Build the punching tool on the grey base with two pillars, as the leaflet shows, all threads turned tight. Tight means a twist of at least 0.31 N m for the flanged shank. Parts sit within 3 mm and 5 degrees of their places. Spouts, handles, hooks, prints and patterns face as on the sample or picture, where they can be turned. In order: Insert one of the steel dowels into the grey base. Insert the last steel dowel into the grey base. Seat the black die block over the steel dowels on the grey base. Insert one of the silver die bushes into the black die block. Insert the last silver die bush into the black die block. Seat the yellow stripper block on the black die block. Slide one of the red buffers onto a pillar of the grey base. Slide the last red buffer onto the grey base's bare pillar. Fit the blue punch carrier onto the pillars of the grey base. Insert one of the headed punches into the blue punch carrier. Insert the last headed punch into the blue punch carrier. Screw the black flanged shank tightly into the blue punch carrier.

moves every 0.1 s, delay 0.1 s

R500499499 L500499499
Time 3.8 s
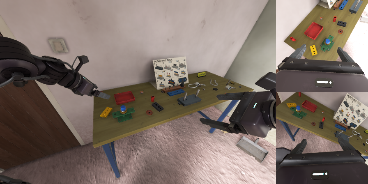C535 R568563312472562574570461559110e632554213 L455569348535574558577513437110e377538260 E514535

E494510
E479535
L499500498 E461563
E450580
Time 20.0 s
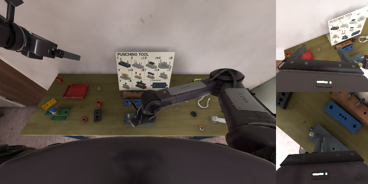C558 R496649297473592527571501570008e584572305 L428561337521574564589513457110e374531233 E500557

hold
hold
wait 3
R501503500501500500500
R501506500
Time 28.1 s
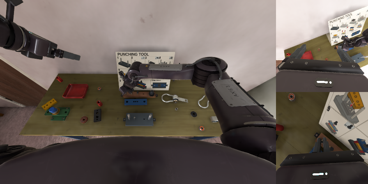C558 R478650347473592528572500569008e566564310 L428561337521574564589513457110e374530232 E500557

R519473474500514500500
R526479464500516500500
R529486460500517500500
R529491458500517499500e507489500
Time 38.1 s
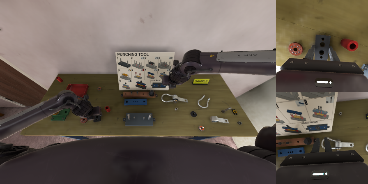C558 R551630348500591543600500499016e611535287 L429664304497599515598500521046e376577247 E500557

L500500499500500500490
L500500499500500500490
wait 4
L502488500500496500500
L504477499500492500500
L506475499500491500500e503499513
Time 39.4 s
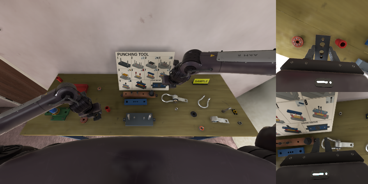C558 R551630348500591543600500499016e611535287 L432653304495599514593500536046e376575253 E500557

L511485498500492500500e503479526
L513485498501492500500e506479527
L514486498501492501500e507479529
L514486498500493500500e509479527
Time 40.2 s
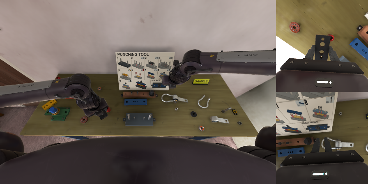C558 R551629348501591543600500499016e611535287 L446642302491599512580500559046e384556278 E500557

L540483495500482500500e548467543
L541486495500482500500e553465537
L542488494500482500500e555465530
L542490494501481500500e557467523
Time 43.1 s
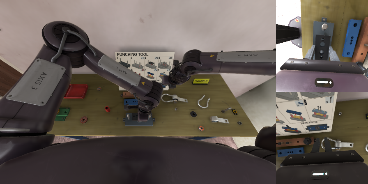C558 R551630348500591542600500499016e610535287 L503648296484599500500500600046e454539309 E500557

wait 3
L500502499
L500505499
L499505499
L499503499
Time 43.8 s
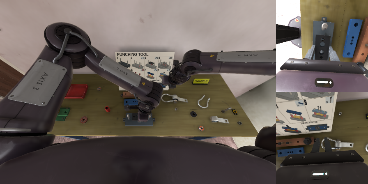C558 R551630348500591542600500499016e610535287 L503649296484599500500500600046e455540309 E500557

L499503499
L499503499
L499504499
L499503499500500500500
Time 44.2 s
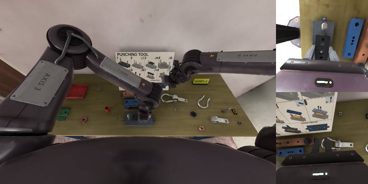C558 R551630348500590543600500499016e610535287 L504650297485599500500500600046e455541310 E500557

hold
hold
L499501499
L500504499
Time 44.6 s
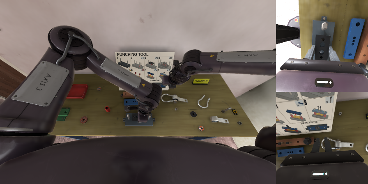C558 R551630348500591542600500499016e610535287 L503651296484599500500500600046e455541309 E500557

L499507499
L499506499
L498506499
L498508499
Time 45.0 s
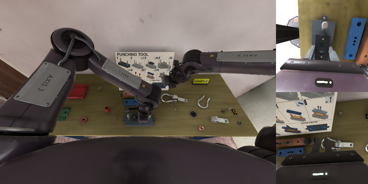C558 R551630348500590543600500499016e610535287 L503653297484599500500500600046e455543310 E500557

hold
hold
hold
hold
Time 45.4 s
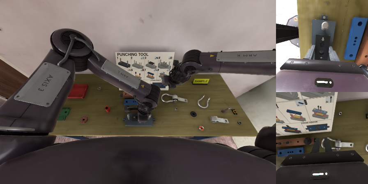C558 R551630348500591543600500499016e610535288 L504654297486599500500500600046e455543310 E500557

L499502498
L499500498500500501510
L499499498500500501508
hold
hold
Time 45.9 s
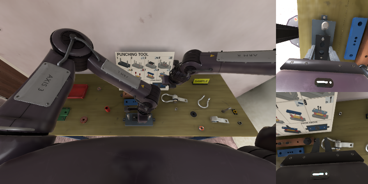C558 R551630348500591542600500499016e610535287 L503654296486599500500500600052e455543310 E500557

L499498499500500500500
L499491499500500496500e490491500
L499485499500500492500
L498488499500500490500
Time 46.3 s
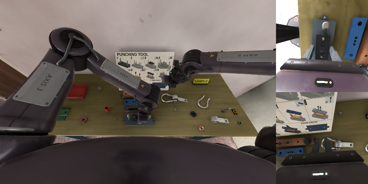C558 R551630348500591543600500499016e610535287 L503652296487599500500500600054e453541310 E500557

L498496499500504490523
L499500499499522494500
L500500499499541498500
L501499499500550499500e507485497
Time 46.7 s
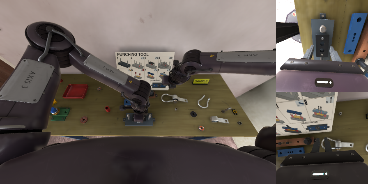C558 R551630348500591543600500499016e611535287 L503650296500600500514500599055e444539310 E500557

L499499499500552500500
L498499499500552500500e512484495
L499500499500552500500
L499500499500552500500
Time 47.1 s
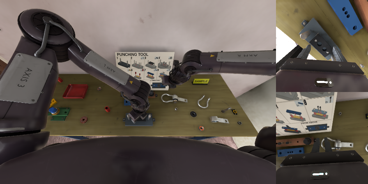C558 R551630348500591542600500499016e610535287 L503649296500600500579500561077e447532308 E500557

L499500499500548499500e510488495
L498502499500529500500
L499505499500510500500
L498508500
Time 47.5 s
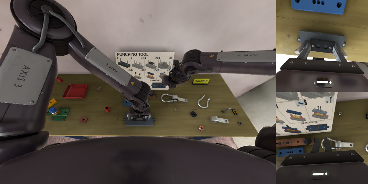C558 R551630348500591542600500499016e610535287 L503650296500600499600500501077e452527306 E500557

L497508500
L497510500
L497513500
L497516500
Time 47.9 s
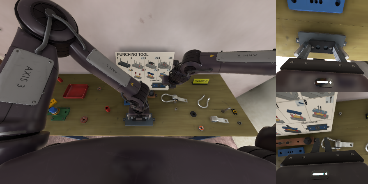C558 R551630348500590543600500499016e610535288 L504652297502600499600498499077e451528308 E500557

L497518500
hold
L497512499
hold
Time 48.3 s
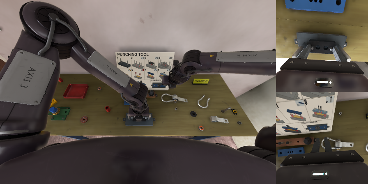C557 R551630348500590543600500499016e610535288 L504654297503600499600497499077e451530308 E500557

hold
L496512499500500506500
L495514499501500508500
L495515499
L495515500
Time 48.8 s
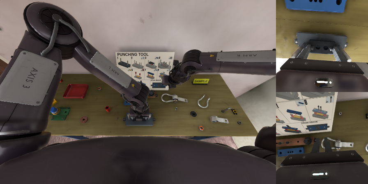C557 R551630348500590543600500499016e610535288 L504655297501600500600499499077e453531308 E500557

L495515500
L494515500
hold
hold
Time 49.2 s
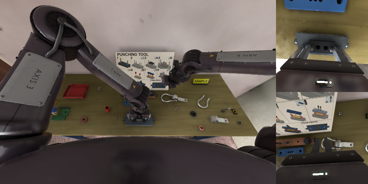C557 R551630348500590543600500499016e610535288 L504656297500600500600500499077e454532309 E500557

R499488500500500500521 L494502500
R499475500 L494489500e505489496
R498463500 L496470499
R499459498500499499500 L496455499
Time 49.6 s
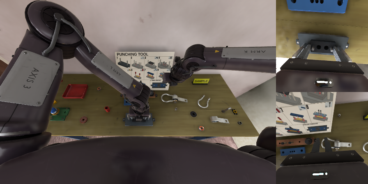C558 R551623348500591542600500499023e610533285 L502653296497600500600503499077e454530306 E500557

R502464502499496499500 L494455503503500501500
R508476510499493500500 L491463510506500500500
R518491523499490500500 L486470524508500500500
R525503532499487500500e506505495 L480476536509500500500e477478487
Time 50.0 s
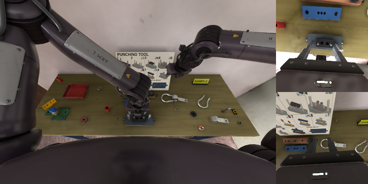C558 R554610352497591542600500507037e613529282 L500635301497600506600503499077e448517303 E500557

R528512535499486500500e503506500 L474482542510500499500e475483488
R528517535499486500500 L471487543510500499500e474489491
R526522533499486499500 L470491543510500499500e476495493
R525525531500485499500 L471494544510500499500e473504497
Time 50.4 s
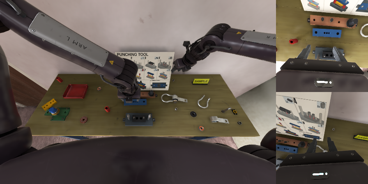C558 R566616367489592538596501528037e615531280 L488627319498598521600502500077e436509297 E500557

R524527530500485499500 L472497544511500499500e465518503
R524531529500486499500e488522520 L472500543511500499500e461529506
R520535525499486500500 L474503538509500499500e465531505
R517536520499486500500 L479505531508500500500e472529504
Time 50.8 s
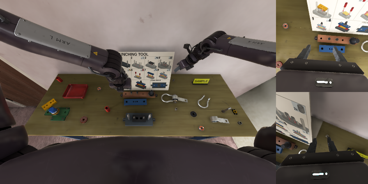C558 R577629381482592533588500548037e611538287 L477626338500594535600501500077e422515297 E500557

R511534512500489499500e484526518 L486507520506500500500e483524504
R505532504501493499500 L492507510504500500500e491516503
R502533500 L497503503
R500532499 L499500500
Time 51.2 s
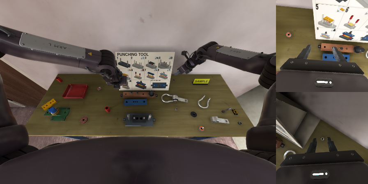C558 R582644385477593530580500560037e605548294 L471629346500591542600501499077e413525297 E500557

R499525498
R498516499
R499507499
hold
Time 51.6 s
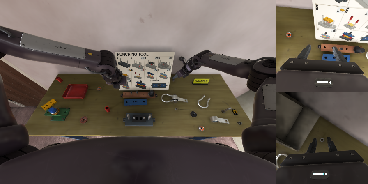C558 R581654385477593530580500560037e603554296 L471629346500591542600501499077e412525297 E500557

hold
hold
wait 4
R498498499
hold
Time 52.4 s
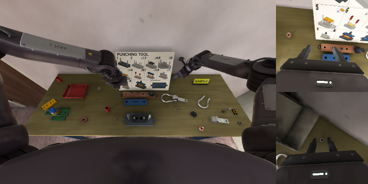C558 R582654385478593530580500560037e603554296 L471629346500591542600501499077e413525298 E500557

hold
R499499498
hold
R499502498
R499509499
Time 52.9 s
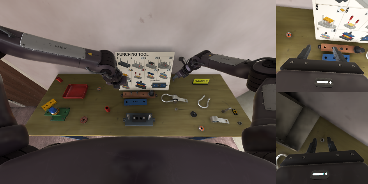C558 R581654386478593530580500560037e603554296 L471629346500591542600501499077e412525298 E500557

R499514499
R499516499
R499513498
R499508498500500500500
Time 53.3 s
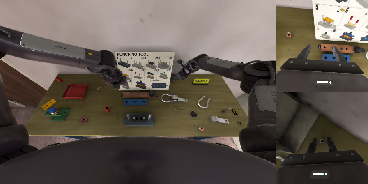C558 R581661386478593530580500560037e601558297 L471630346500591542600501499077e413525298 E500557

R500504498
hold
hold
R499498499500500500463
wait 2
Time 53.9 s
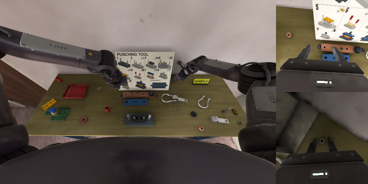C558 R581663386477593530580500560037e600560297 L471629346500591542600501499077e412525298 E500557

hold
hold
hold
hold
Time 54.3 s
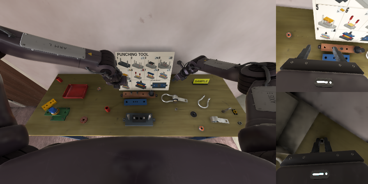C558 R581663386477593530580500560015e600560298 L471630346500591542600501500077e412525298 E500557

hold
R499486498
R499471498
R500458499
R500452498
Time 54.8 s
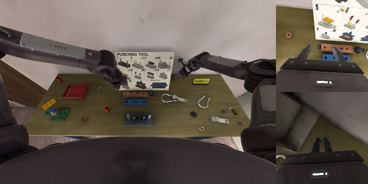C558 R581655385478593530580500560015e602556296 L471630346500591542600501499077e412525297 E500557

R498455497500499500500
R495462495499497500500
R487470485499494500500
R477476473500492500500
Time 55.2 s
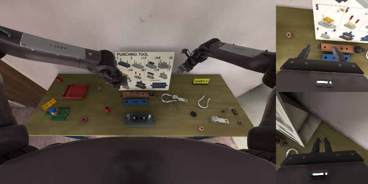C558 R580637384476593529578500563015e606546293 L471629346500591542600501500077e412525298 E500557

R470484463500490500500
R465489458500488500500e511491487
R462493457500488500500e508491489
R462496457500488500500e507497491
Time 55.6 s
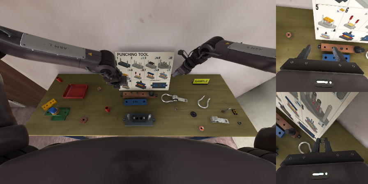C558 R566631368472593525567500574015e613541286 L471630346500591542600501500077e412525298 E500557

R463499456499488500500e506500493
R463501456499488500500e503499496
R463502456500488500500e501499498
R463502456500488500500
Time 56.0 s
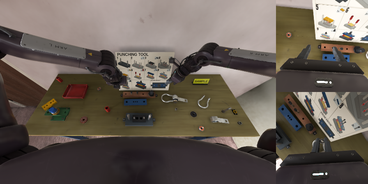C558 R550630349469593520552500585015e616539281 L471630347500591542600501499077e413525298 E500557

R463503456499488501500
R463505456499488501500
R463507457500488500500
R464508457500488500500
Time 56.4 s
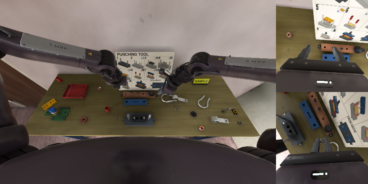C558 R534632331465593513536500593015e616540282 L471629347500591542600501500077e413525298 E500557

R464509456500488500500e485500517
R464510456500488500500
R465512458500488500500
R466514460500488501500
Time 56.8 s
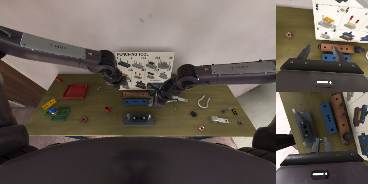C558 R519637312464593507518500598015e610540289 L471629347500591542600501500077e413525298 E500557

R471516464500490501500
R477517471500491500500
R485518481500493500500
R492519489500496500500e488509509
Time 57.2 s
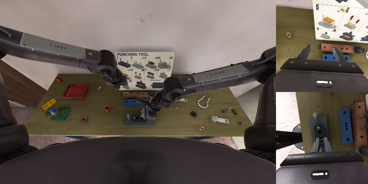C558 R507644298463593501503500600015e600545298 L472630347500591542600501500077e413525298 E500557

R498516495
R500512499
R500506499
R500501499
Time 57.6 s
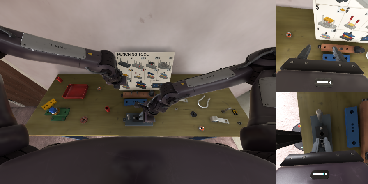C558 R506651296463593500501500600015e597549300 L472630347500591542600500499077e413525298 E500557

hold
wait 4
R500500500
hold
hold
